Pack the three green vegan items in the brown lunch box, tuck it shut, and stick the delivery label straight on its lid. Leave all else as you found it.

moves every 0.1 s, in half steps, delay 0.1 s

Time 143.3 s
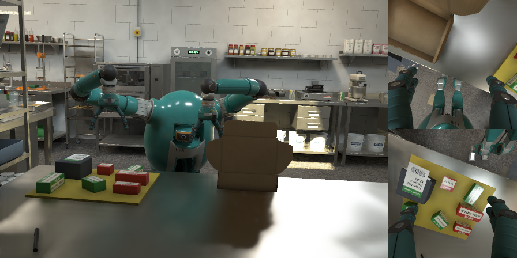C510 R410571656500600500595500530126t500425646i512574647m488574647e362539708 L516582658499600500404499471126t500575645i512426647m488426647e577529702

hold
R500492500 L500492500e500504497
R500476503499500498500e498486501 L498472501497500500500e500500497
R500458503e498474501 L500452503e497490500
R501446502497500500500e501462502 L500444503e494484502
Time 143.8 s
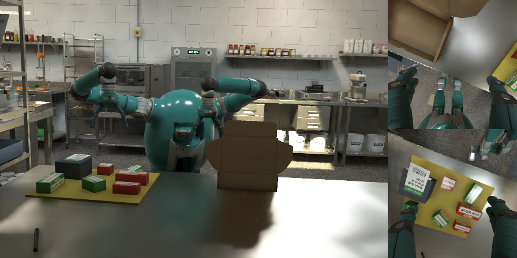C510 R409567656501600499595500530126t500425646i512574647m488574647e362538708 L516578658500600499404499471126t500575645i512426647m488426647e577529702

R501454502e502454503 L500454500e491480504
R501466502500500500500e501452509 L500466500e490480507
R503474498e501444512 L500474500e490484507
R502490496503500500500e503436515 L500494497503500500500e489492508
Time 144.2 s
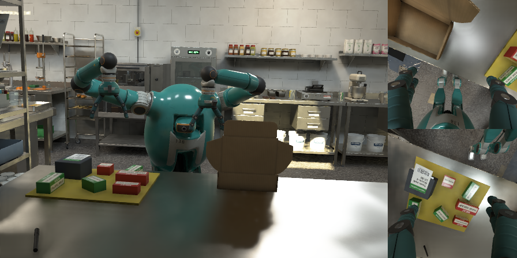C510 R410558656501600498595500530126t500425646i512574647m488574647e363529709 L516568659500600499404499470126t500575645i512426647m488426647e576524703

R501504494 L502508496e492504503
R500508497503500500500
hold
hold
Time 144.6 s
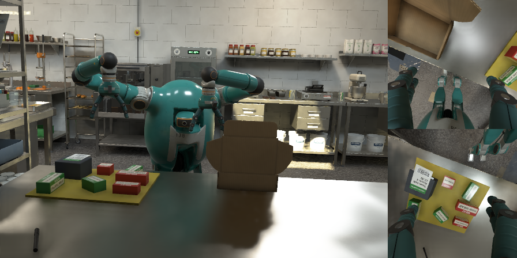C510 R410558655500600500595500530126t500425646i512574647m488574647e363520711 L517570658499600501404500470126t500575645i512426647m488426647e574525704

L498494501
L501498512
R500500500 L504500526
L511500546
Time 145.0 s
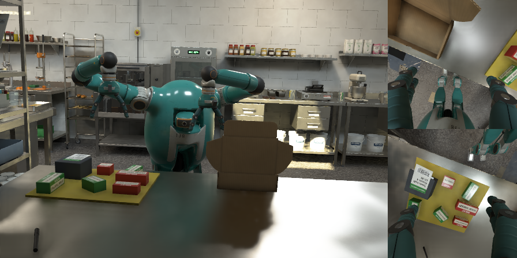C510 R410558655500600500595500530126t500425646i512574647m488574647e363521711 L517569660499600500404499471126t500575645i512426647m488426647e575524704

L514498564
L517498574
L517500574
L514500564
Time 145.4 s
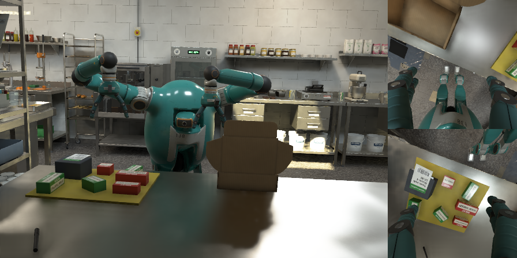C510 R410558656500600500595500530126t500425646i512574647m488574647e363521711 L520569673499600500404499470126t500575645i512426647m488426647e584524708

L510500547
L505500531
hold
hold
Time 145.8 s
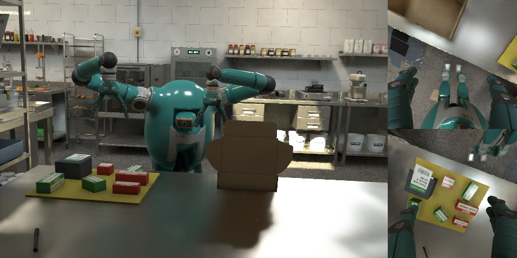C510 R410558656500600500595500530126t500425646i512574647m488574647e363521711 L522569683500600500404499470126t500575645i512426647m488426647e590523712

hold
B502502497
B510507487
B520514472
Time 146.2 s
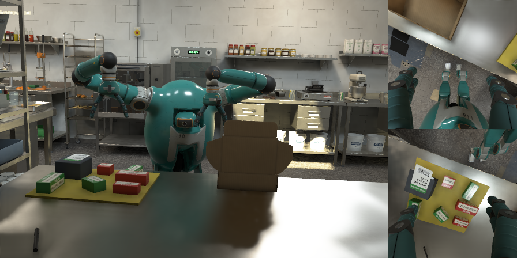C510 R409558656500600500596500529126t500425646i512574647m488574647e363521711 L522569682500600500404500471126t500575645i512426647m488426647e590523712

B531521458
B539525449
B544528442
B547530438
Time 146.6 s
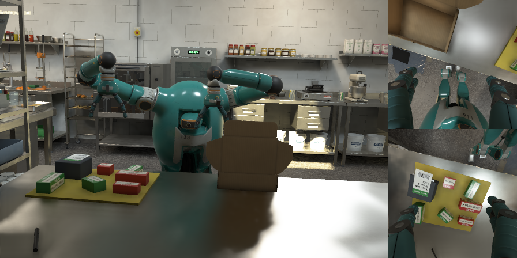C510 R408557656500600500599500517126t500425646i512574647m488574647e368521716 L523569667500600500401500484126t500575645i512426647m488426647e594523691

B546530439
B542528443
B536524451
B528518462
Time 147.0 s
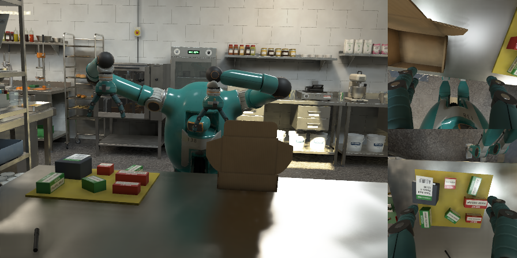C510 R406557655500600500600500499126t500425646i512574647m488574647e377521722 L521569646500600500400500502126t500575645i512426647m488426647e595523658

B518511475
B507504490
hold
hold
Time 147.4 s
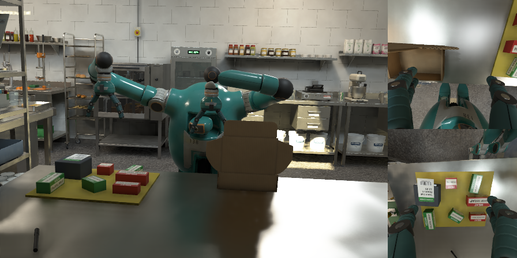C510 R404558655500600500600500493126t500425646i512574647m488574647e382521725 L519569639500600501400500508126t500575645i512426647m488426647e593523642

hold
hold
R500500497
hold
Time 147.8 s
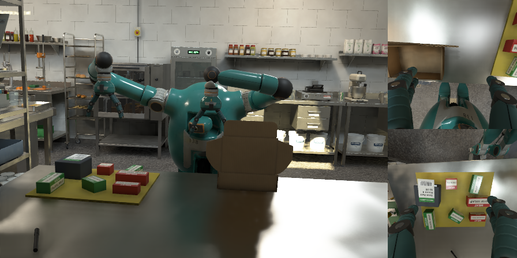C510 R404558656500600500600500493126t500425646i512574647m488574647e381521725 L519569640500600500400500508126t500575645i512426647m488426647e593523643

hold
hold
hold
hold
hold
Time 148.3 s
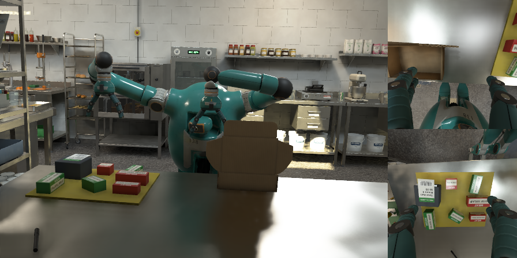C510 R404557656500600500600500493126t500425646i512574647m488574647e381521725 L519569640500600500400500508126t500575645i512426647m488426647e593523643

hold
hold
hold
R502502499
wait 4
R502500499
hold
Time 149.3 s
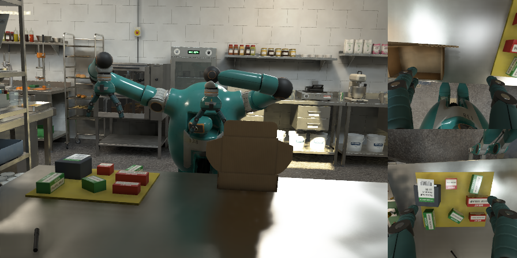C510 R404558656500600500600500493126t500425646i512574647m488574647e382521725 L519569640500600500400500508126t500575645i512426647m488426647e593523643

hold
Re500492500
R500500500500498500500e500498500
Re499500498
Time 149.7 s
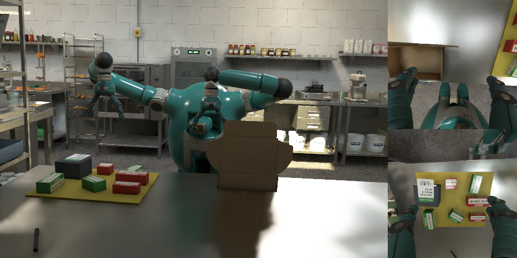C510 R405558656500600500600500493126t500425646i512574647m488574647e382520725 L519569640500600500400500508126t500575645i512426647m488426647e593523643

Re500504497
Re500500500
R498502501t500505500i500495500m500495500e498502501 L501494502t500495500i500505500m500505500
R494512502t500512500i500488500m500488500e497508502 L506474501501498502500t500488500i500512500m500512500
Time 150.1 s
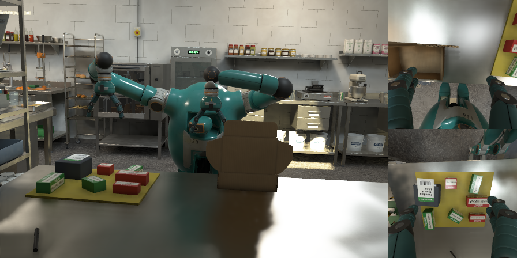C510 R405558656500600500600500494126t500425646i512574647m488574647e382520724 L519569640500600500400500508126t500575645i512426647m488426647e593523643

R487524502t500511500i500489500m500489500e494516505 L517458500502492503500t500488500i500512500m500512500
R477536502501500502500t500510499i500490499m500490499e488524507 L544464503506482505500t500490500i500511500m500511500
R468546501t500507499i500489499m500489499e482544503 L571480505510474507500t500493500i500511500m500511500
R465550496500500503500t500506500i500489500m500489500e473590487 L584494506513468511500t500495500i500511500m500511500
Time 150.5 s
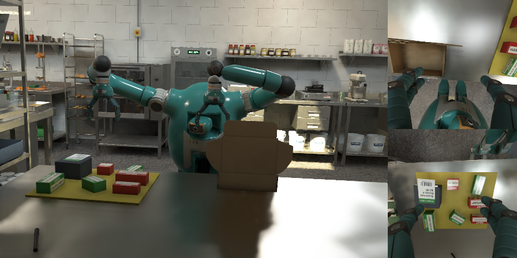C510 R401563656500600500600500494106t500438646i512561647m488561647e380523726 L523562640497600502400497501106t500562646i512439647m488439647e598521645

R461556491501500504500t500506500i500489500m500489500 L584498506513468511500t500495500i500511500m500511500
R457562482501500504500t500506500i500494500m500494500 L582500504513468511500t500494500i500511500m500511500
R455558479501500504500t500508500i500496500m500496500 L582502504513468511500t500492500i500511500m500511500
R457544475499500506500t500499500e516432508 L584500506511468509500t500492500i500511500m500511500
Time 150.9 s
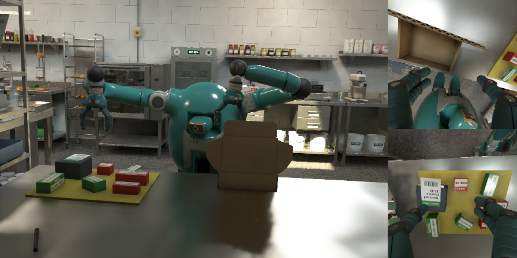C510 R393574655498600500600502493086t500445646i512548647m488548647e377537724 L541561641488599510403490477086t500555646i512453647m488453647e618523654

R459540468499500506500t500506501i500491500m500491500e529382499 L585502508513466511500t500491500i500512500m500512500
R462534458500500507500t500502500i500499500m500499500e505486466 L585502508513466511500t500491500i500512500m500512500
R462528451499502506500t500506500i500497500m500497500e484574455 L584502506514468509500t500491500i500512500m500512500
R462536434499500506500t500502499i500504500m500504500 L581500505514468509500t500491500i500511500m500511500
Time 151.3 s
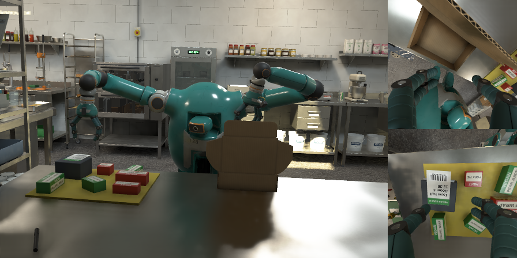C510 R384581650494600500599506492075t500450646i512543647m488543647e380525724 L559562642477596514413486453062t500545646i512466647m488466647e635525669

R462538421500498507500i500503500m500503500 L581500505511468509500t500489500i500506500m500506500
R469528421501498509500 L584500506511468509500t500488500i500504500m500504500
R473520433 L585502508513468511500t500488500
R474514440499500506500 L583502509513468511500t500493498i500507498m500507498
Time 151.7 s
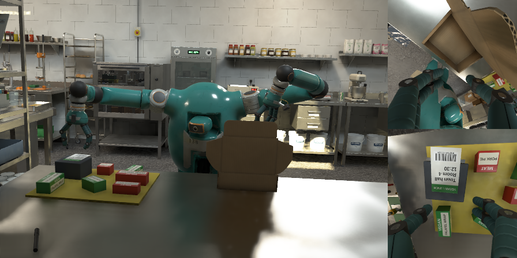C510 R375588637491600501599509492076t500453645i512546647m488546647e378544710 L576562643466593516428486432040t500532646i512476647m488476647e646525687

R474516440500500507500 L583502509513468511500t500496500i500501500m500501500
R476516436500500507500 L584500506513468511500t500498500i500499500m500499500
R480518435499500506500 L582502507511468509500
R480520435499502506500 L583502509511466509500
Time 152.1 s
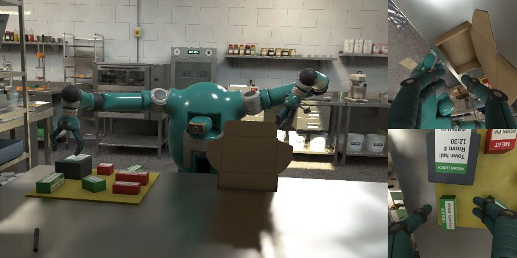C510 R369592624487599502599513492077t500452645i512547647m488547647e383551695 L594562644454588515448488416029t500525646i512479646m488479646e650522703

R482524439498502507500 L583500509513468511500
R485530439499500508500 L585500508513468511500
R489536444500500507500 L582502507513468511500
R491540454500500507500 L579504507511468509500e501500522
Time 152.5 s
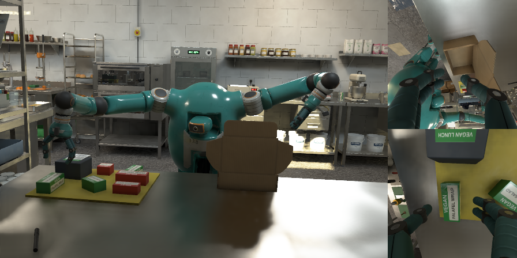C510 R365597611484599502598517491077t500452645i512547647m488547647e391553681 L612562645445583511471493405030t500524646i512477647m488477647e651519713

R492540466499500506500 L575508507511470509500
R496534478498500504500 L549522506509480506500
R498526487 L525534504504490502500
R499514496500500503500 L507524500
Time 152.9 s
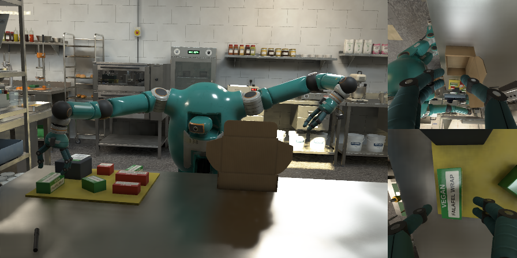C510 R364605603480598502598520491077t500452645i512547647m488547647e398555672 L627564646438578505492500400030t500524646i512477647m488477647e651519717

hold
L500500500
hold
R498500501500500497500
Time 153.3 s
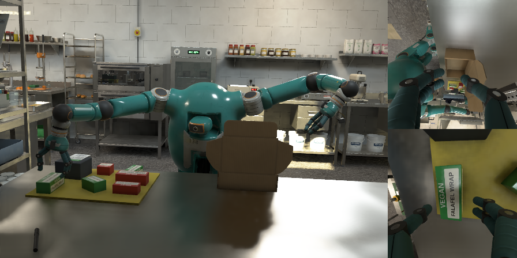C510 R363607603479598502597521491077t500452645i512547647m488547647e399556672 L628567646437578504493500400030t500524646i512477647m488477647e651519717

R495500506500500493500
R493502510498500487500
R491514514499502486500
R489526513499500488500
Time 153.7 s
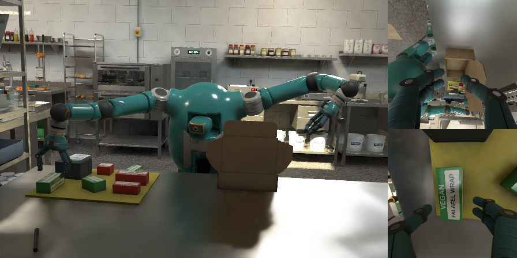C510 R363607604484599501598516491077t500452645i512547647m488547647e398556673 L628567646438578504493500400030t500524646i512477647m488477647e651519717

R493536508500500493500
R494540502t500505500i500495500m500495500
R497540500
R497532500t500505500i500495500m500495500
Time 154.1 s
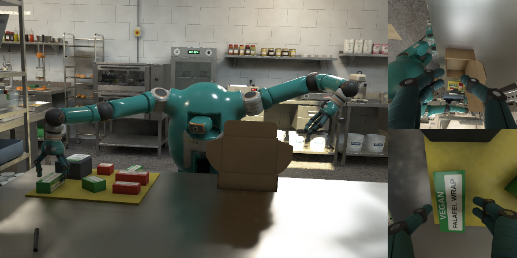C510 R361614606490599501599510490075t500453645i512546647m488546647e399558672 L628567646438578504493500400030t500524646i512477647m488477647e651519717

R498518501t500505500i500495500m500495500
R500506500t500505500i500495500m500495500
Rt500505500i500495500m500495500
Rt500505500i500495500m500495500
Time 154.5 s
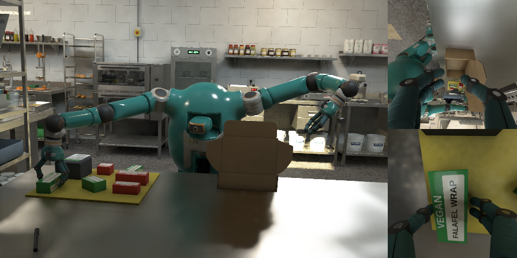C510 R361619606490599501599510490062t500460645i512540647m488540647e399560672 L628567646438578504493500400030t500524646i512477647m488477647e651519717

Rt500505500i500495500m500495500
Rt500500501i500495500m500495500
Rt500498500i500495500m500495500
Rt500503500i500499500m500499500
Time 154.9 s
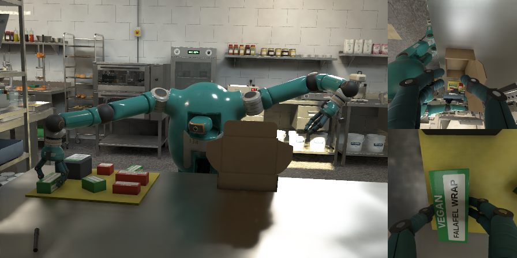C510 R361619606490599501599510490054t500464645i512535647m488535647e399560672 L628567646438578504493500400030t500524646i512477647m488477647e651519717

Rt500508499i500498500m500498500
Rt500513498i500496499m500496499
R500494500i500494499m500494499
R503470500t500511498i500491499m500491499
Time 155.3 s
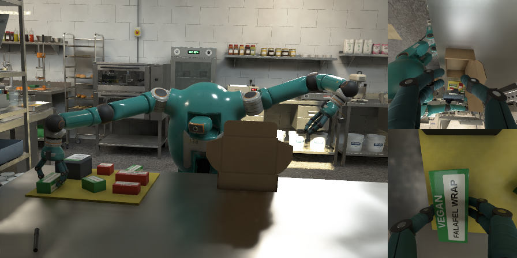C510 R361619606490599501599510490051t500466645i512534647m488534647e399560672 L628567646438578504493500400030t500524646i512477647m488477647e651519717

R508440501i500490498m500490498
R520414503
R533404508i500491498m500491498
R555410517
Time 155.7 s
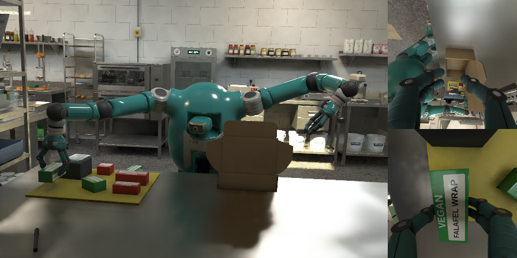C510 R364605606490599501599510490050t500466645i512533647m488533647e397556674 L628567646438578504493500400030t500524646i512477647m488477647e651519717

R573430526e470484537
R591454533e469492540
R599474537e473488537
R605492539e476478535 L500502500
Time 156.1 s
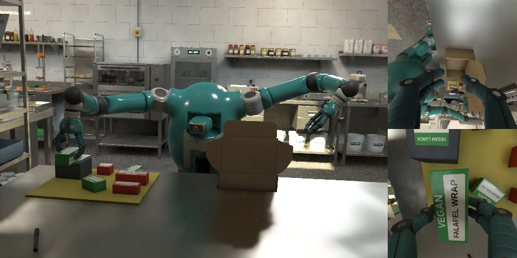C510 R381591611489599501599511490050t500466645i512533647m488533647e391553682 L628567646438578504493500400030t500524646i512477647m488477647e651518717

R605496539e481468529
R607504541e491482514
R605502539e496486505
R607500538e502488496
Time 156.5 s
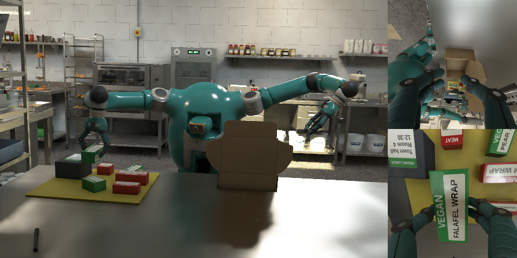C510 R403591619489599501599511490050t500466645i512533647m488533647e387548687 L628567646438578504493500400030t500524646i512477647m488477647e651519717

R604500538e507492490
R604498538502498499500e511486482
R604500538e519490471
R605502539e522494466
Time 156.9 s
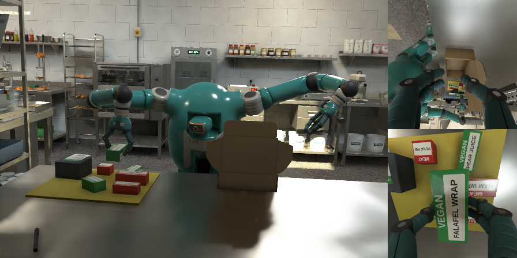C510 R426591627489599501599511491050t500466645i512533647m488533647e388545685 L628567646438578504493500400030t500524646i512477647m488477647e651518717

R604496538e525488467
R605498539e534490458
R604498538e540486453
R604500538e547490449
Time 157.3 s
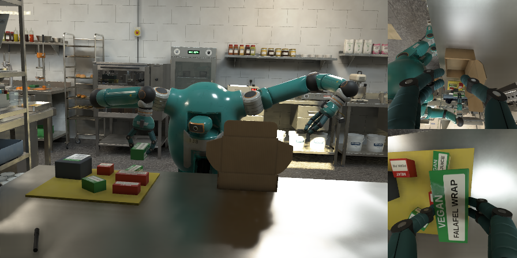C510 R449591635489599501599511491050t500466645i512533647m488533647e394543677 L628567646438578504493500400030t500524646i512477647m488477647e651518717

R604498538499500498500e555484447
R603500539e564482446
R602498537e572488445
R604498538e580498444
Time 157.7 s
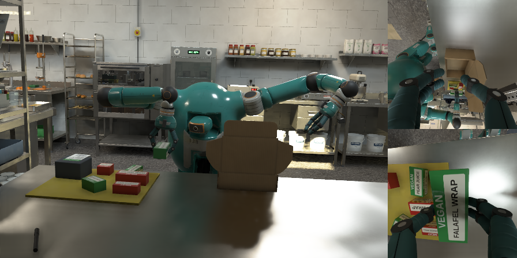C510 R471591642489599501599511491050t500466645i512533647m488533647e405540666 L628567646438578504493500400030t500524646i512477647m488477647e651518717

R604498538e588494448
R604500538e591476456
R604498533500498500500e599474462
R604498528e604486466
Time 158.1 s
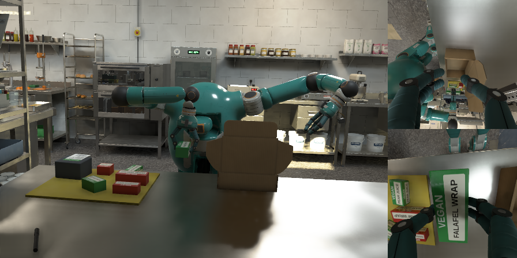C510 R494591649489599501599511491050t500466645i512533647m488533647e424538654 L628567646438578504492500400030t500524646i512477647m488477647e651519717

R609500520e609496473
R610500509e609498480
R610498499
R607500491
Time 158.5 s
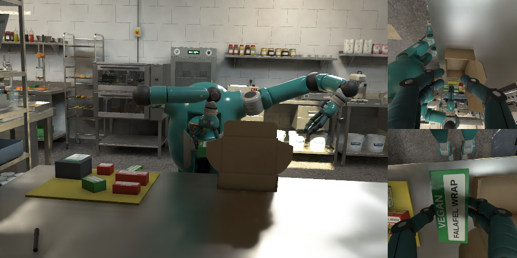C510 R518591652489599501599511492050t500466645i512533647m488533647e447535648 L628567646438578504493500400030t500524646i512477647m488477647e651518717

R609498483
R607498474
R606498469
R604500466
